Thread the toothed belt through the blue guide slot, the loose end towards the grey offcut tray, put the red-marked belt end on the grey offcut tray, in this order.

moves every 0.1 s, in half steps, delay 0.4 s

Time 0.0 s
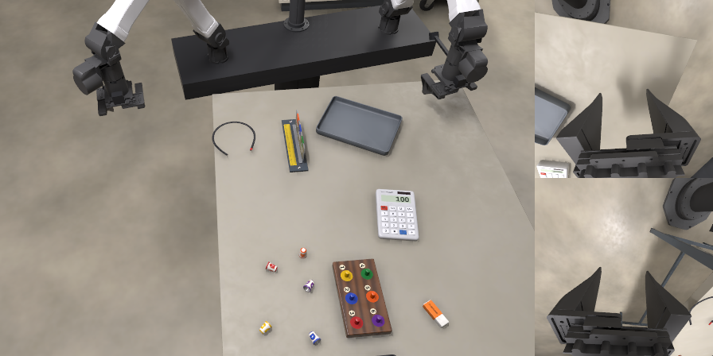C552 R403755521498600501597501525075 L635755535499600499597501525075

hold
R509498497498502499500
R526494491494504498492
R549488485490508498500
R574482474482510497494
R592478466478512497500
R604478462476514496494
R607480465476516496500
R607480465475516497494
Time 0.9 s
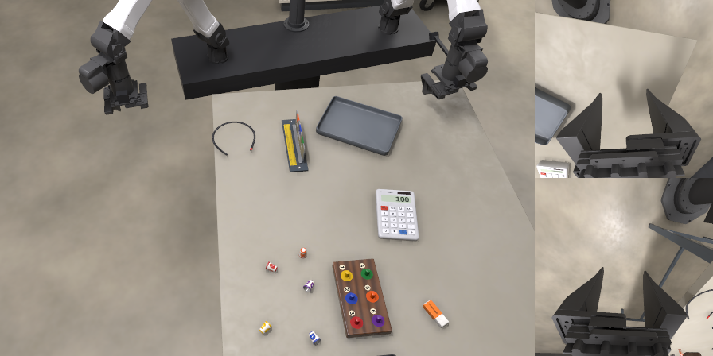C552 R414753517500600493598501519061 L635755535499600499597501525075

R607482465475516497500
R608482463475516497493
R608486463477516498500
R606490464476514500494
R604496465477514501500
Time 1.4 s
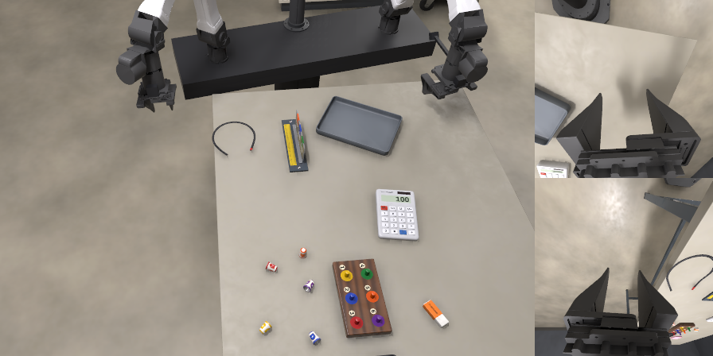C552 R438748509501597474600501507049 L636755535499600499597501525075

R604498465478514500494
R606500464480514501500
R606502464479514502494
R603504464479512502500
R604508465479512502496
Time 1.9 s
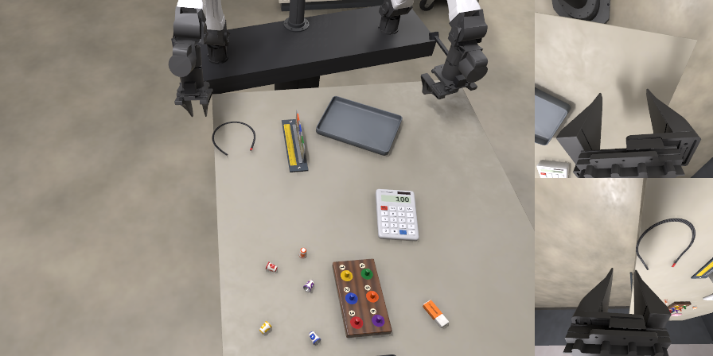C552 R468747499497589455600500493030 L635755535499600499597501525075

R595520468483512503500
R580532473486510503500
R554540479489506502500
R528544488
R509542497
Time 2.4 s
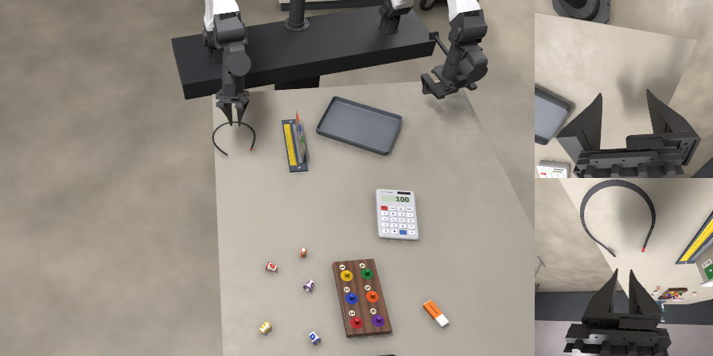C552 R490748491490581442599500484020 L635755535499600499597501525075

R501538503
R498526503
hold
hold
hold
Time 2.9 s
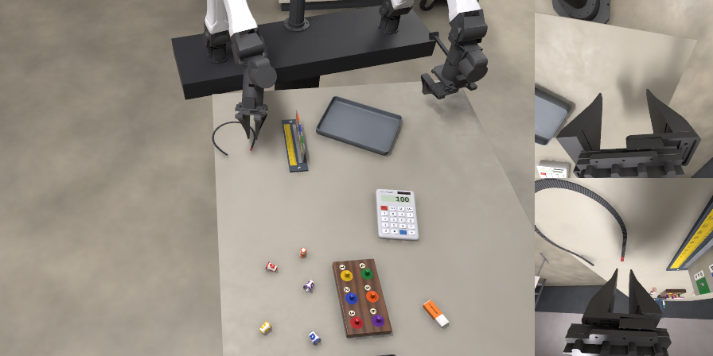C552 R498757488489578438598499481020 L635755535499600499597501525075

R498510499499504504500
R498514499498504506500
R497520501498504506500
R498522499497504505500
R498524499
R499524502499502502500
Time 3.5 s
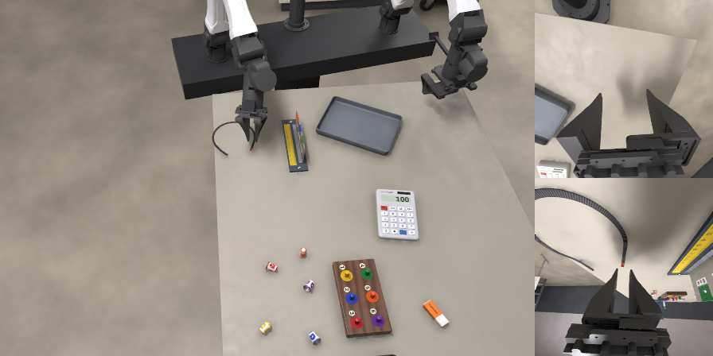C552 R497759488487577438598501480020 L635755535499600499597501525075

R501520503
R501516503
R499510502
hold
hold
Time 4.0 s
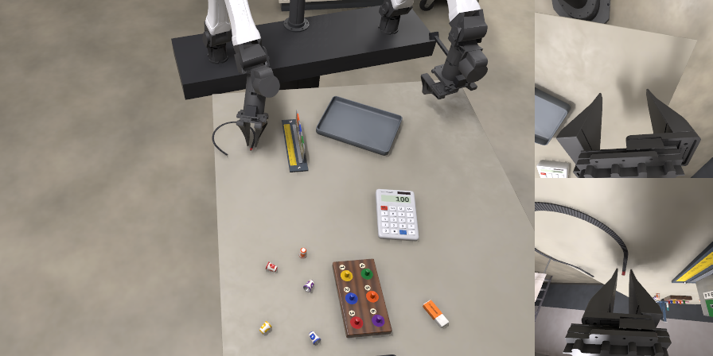C552 R497764488483576437597503478020 L635755535499600499597501525075

R501510503501500503480
hold
hold
hold
R496510502
hold
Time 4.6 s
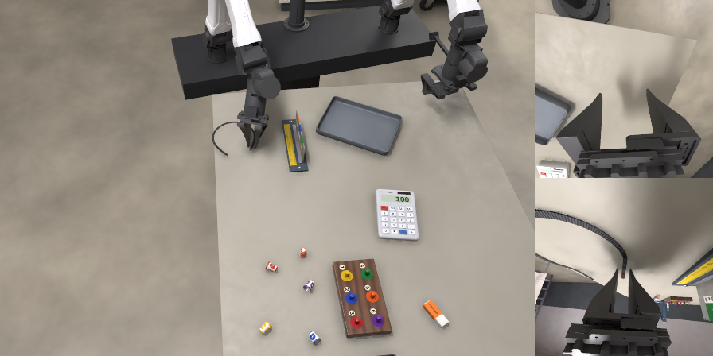C552 R498765488483575437598504478005 L635755535499600499597501525075

hold
R501502503502494501500 L491498496496506499500
R501494503502488501500 L478498490494512498495
R505480503500478500500 L464494482488522496500
R509464501496472499500 L452490474482528497491
R510460500494466498500 L444488471480532498500
R513464499494462498500 L440490468480534498496
R512476501497462498500 L438490467478536500500
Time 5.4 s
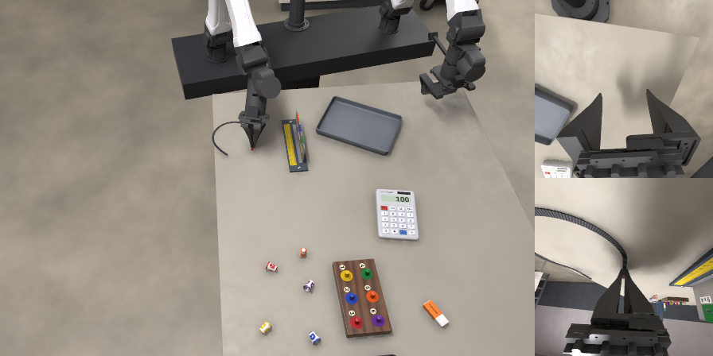C552 R498764489487576437599505486005 L631754533500600495599501517070

R512484504498462499500 L440490468479536502496
R509492504498462499500 L441488469479534502500
R510496502496460499500 L440490468478536504497
R512498501494460498500 L437490468478536507500
R512498501497462498500 L437492468480536508496
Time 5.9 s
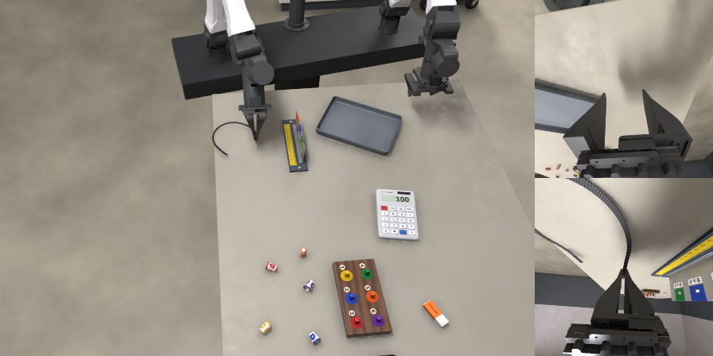C552 R500757489507574433599503514005 L618752526498598480600501491058

R510498502497462498500 L437494468480536508500
R510498502497462498500 L437492468480536508496
R512500504497462498500 L436492470480536511500
R511500505498462496500 L436492473482536512496
R511502505499462497500 L436496473482536512500
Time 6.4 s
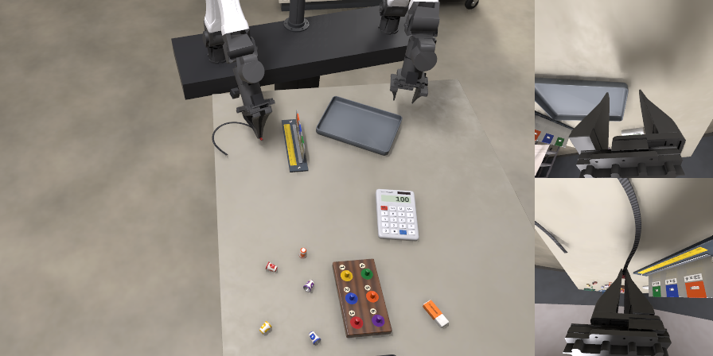C552 R503757490529573438589503545005 L604751518485593466593501462051

R509504504499462497500 L434502472484536513496
R511502505499462497500 L434506472485534514500
R511502505499460497500 L433506473487536515496
R509502504498460499500 L433504471487536515500
R509502504499462497500 L433502466486536517497
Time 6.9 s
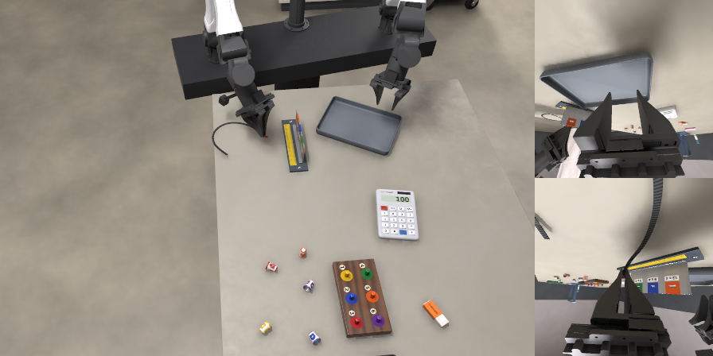C552 R506757491549571449570503572005 L588749511466584459577500436039

R509502504499462497500 L432502468487536518500
R509502504499462497500 L433502471489536516496
R509502504499462497500 L433504473490536518500
R511500505501462496500 L433506473492536519496
R511500505501462496500 L435508474494536520500
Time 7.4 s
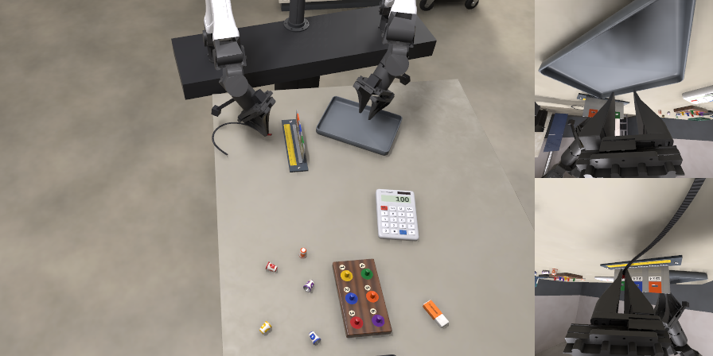C552 R508757492566569470539503592005 L571750503441573465552501415032

R511500505501462498500 L434508476496536519496
R518500503501466498500 L431508477496534519500
R524498497501472498500 L427506479497532518500
R533496494501482498500 L434508486501522513500
R536496493 L446506494503512507500
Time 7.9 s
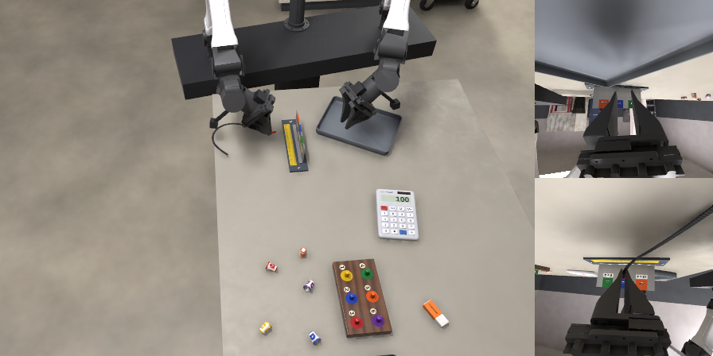C552 R511757494573567491510503599005 L556751497423560478527499404020

R531496494 L461508500
R521498495 L473506501
R512500496 L486506503
R505500496
hold
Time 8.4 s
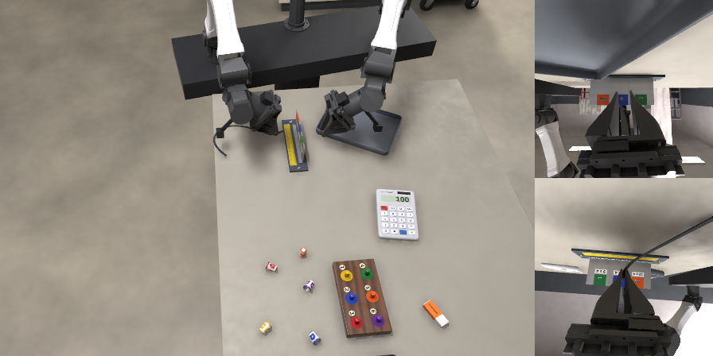C552 R517757493574567504493502600005 L541751492414551492509499400020

hold
hold
R506504499 L494506501501500498500
R510506500499498502500 L492506502498502499500
R516508499499496502500 L486504503496504499500
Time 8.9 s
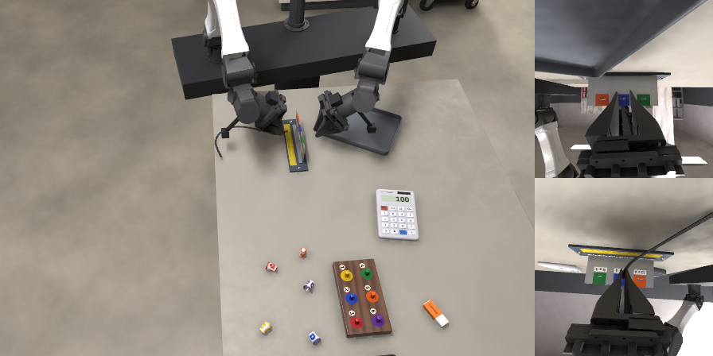C552 R519756493575567504493502600005 L539751492414551493508499400020

R520510499499496502500 L483504503494504501500
R521508495 L481504504493504503500
R520502492499498502500 L482502505492504502500
R516498491 L485498504492504502500
R512498494 L487492501
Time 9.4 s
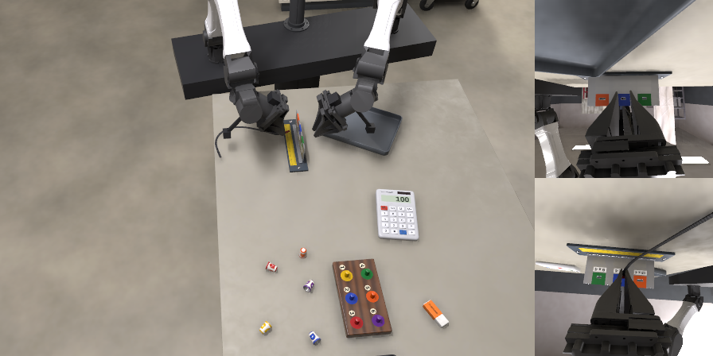C552 R522757493574567505492502600005 L537751492414550493507497400020

R507500497
hold
hold
hold
R502502497 L493486495
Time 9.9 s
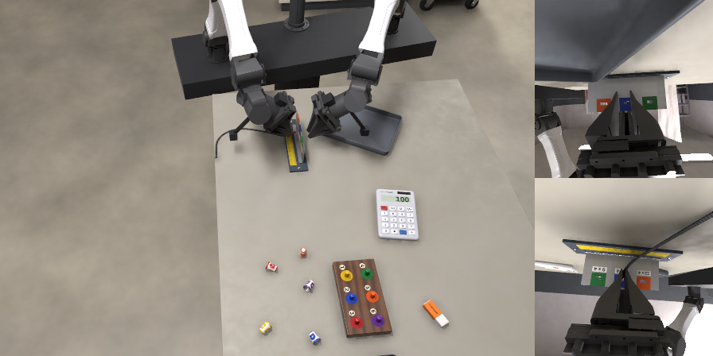C552 R525757492574567505490503600005 L534753493413550493504494400020

R505502496 L491486496
R508500496 L489484495
R511500495 L487486494
R513498495 L486486493
R515498496 L485492494
R516496499 L487500498
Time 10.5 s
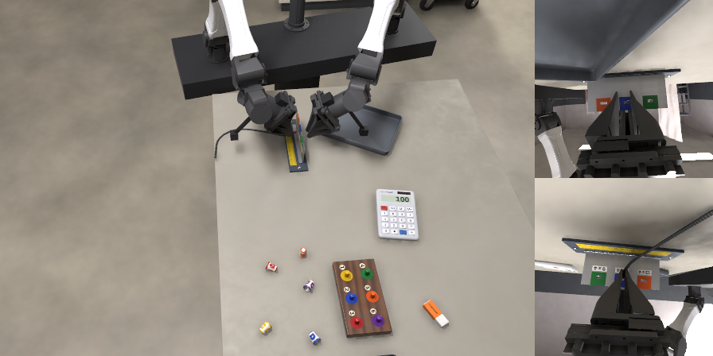C552 R526756492574567505490503600005 L533752493413549493504493400020

R516494499 L488508499501500498500
R516494499 L492510502
R514494497 L493508500
L492510502
R505498496
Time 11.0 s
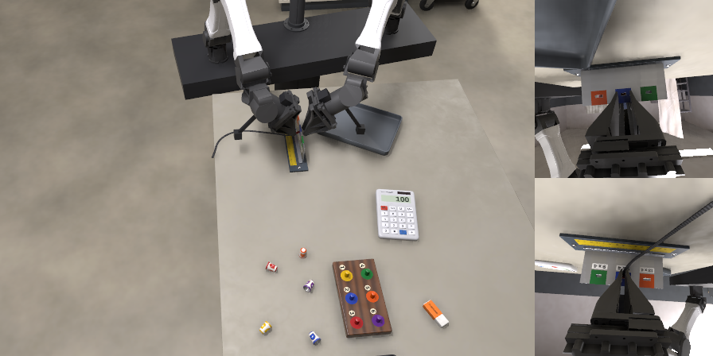C552 R529755492573568506491502600005 L530749492413548492504491400020

hold
hold
L492510502500500500480
hold
hold
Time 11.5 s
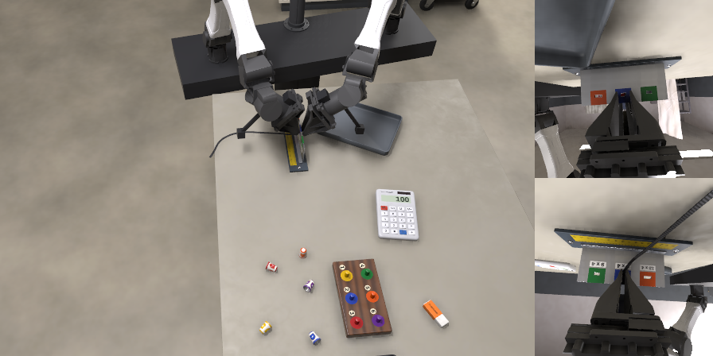C552 R530755492573568506491502600005 L530749492413548492504492400020

hold
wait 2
R504498498500500500521
R502498497
hold
R501498498
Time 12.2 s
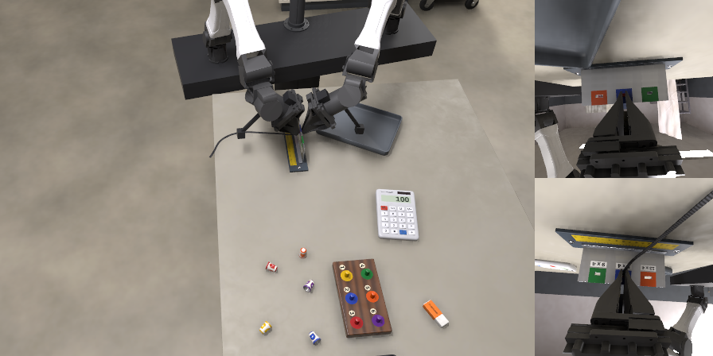C552 R530755492573568506491502600005 L530749492413548492504493400005

R497492498 L497506498
R491486499 L501506498
R480474498 L509504501
R466458496499500504506 L515500506499502497500
R451444493498502510500 L530496509501500496500
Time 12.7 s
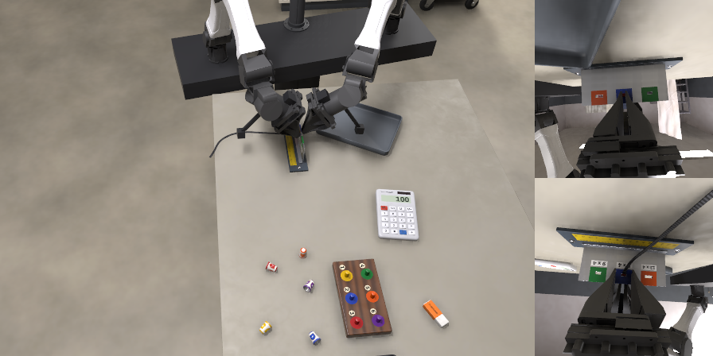C552 R530754491573568505491502600026 L530749492413548492505492400005

R442436492497502515510 L547496513503494492500
R437436493497500518500 L571500525506486485500
R440440495497500518500 L587508536509480477500
R451452497497500515500 L592510539508478471500
R465466498498502510500 L589508540505478472500
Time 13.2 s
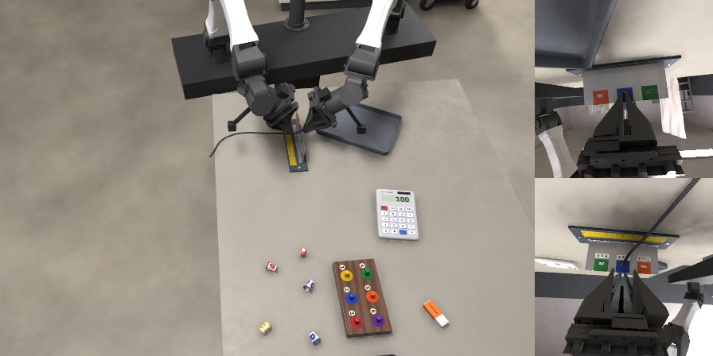C552 R521745491569572505491501600038 L534748492414550491504489401005

R481480496498500506500 L588506539505478472500
R491488496 L587508536505478475500
L580512529505482479500
L569520526504486483500
L552524519502492490500
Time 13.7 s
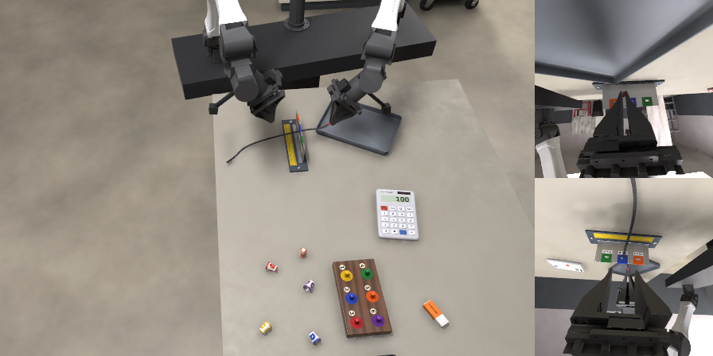C552 R510736490560580505491500600038 L555750501429568481520493402005

L539528515501496496500
L530526509
L525524505498498499500
L518516503
L513508502
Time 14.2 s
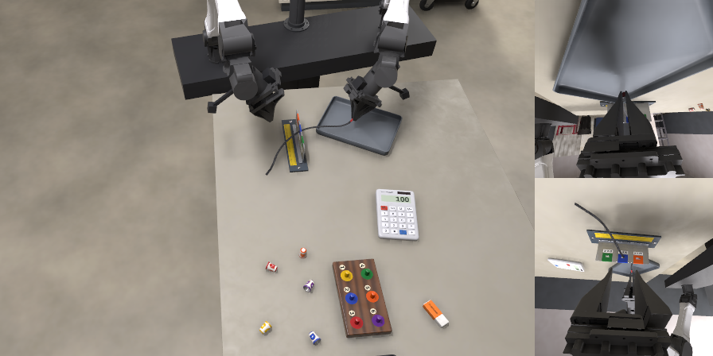C552 R510736490560580505491501600038 L570756507440577477528493404005

hold
L504500501
hold
hold
hold
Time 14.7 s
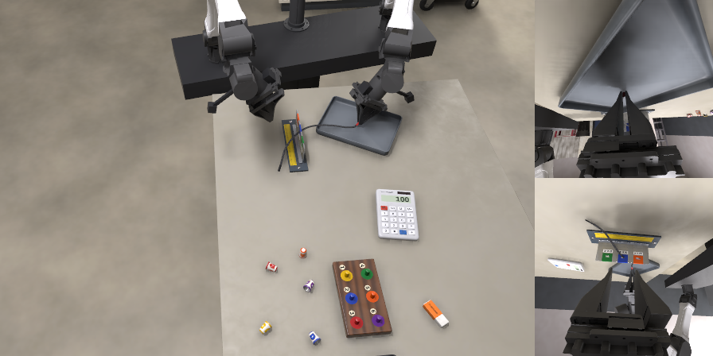C552 R510736490560580505491501600038 L574761508441577476529493405005

hold
hold
hold
hold
L503498499497500501525
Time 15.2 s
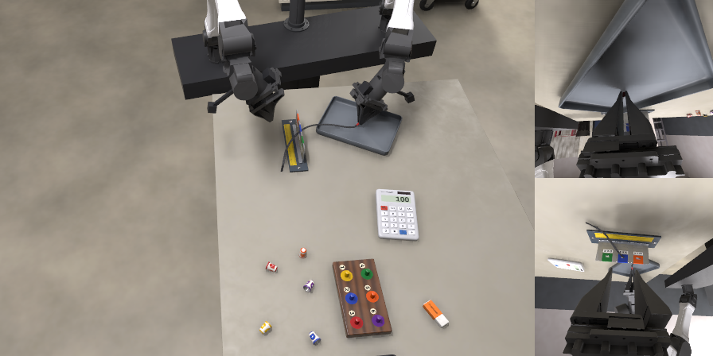C552 R510736490560580505491501600038 L574761508441577476529493405005

hold
hold
L504498498
hold
hold
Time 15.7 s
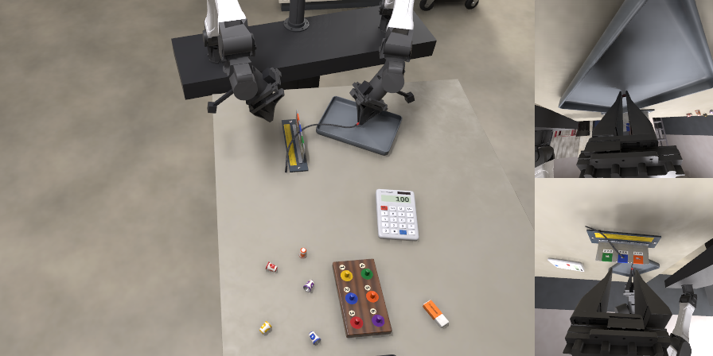C552 R510736490560580505491501600038 L574761509441577476529493405029

hold
L504492501
L509482501500500500503
L515464506
L523440509500500500505
